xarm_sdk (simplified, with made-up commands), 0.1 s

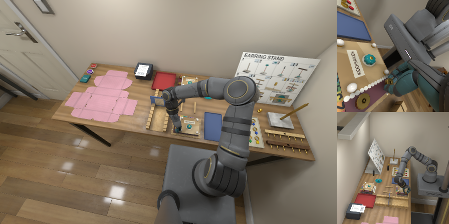R 294 168 43, 0 0 -100, -90 -44 0, 14, tips 13 26 104, 18 53 105, 3 52 105. Base. Head 9 60. Camera 6 170 709, 50 8 -86, 16 -99 0
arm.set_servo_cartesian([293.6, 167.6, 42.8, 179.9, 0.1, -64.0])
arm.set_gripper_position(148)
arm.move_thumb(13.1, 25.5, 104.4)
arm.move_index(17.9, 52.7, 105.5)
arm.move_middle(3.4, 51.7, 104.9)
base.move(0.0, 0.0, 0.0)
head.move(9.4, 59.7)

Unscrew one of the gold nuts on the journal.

arm.set_servo_cartesian([293.7, 167.3, 42.3, 179.9, 0.1, -78.5])
arm.set_gripper_position(133)
arm.move_thumb(13.1, 24.5, 104.4)
arm.move_index(17.9, 53.7, 105.5)
arm.move_middle(3.4, 52.7, 104.9)
base.move(0.0, 0.1, 0.0)
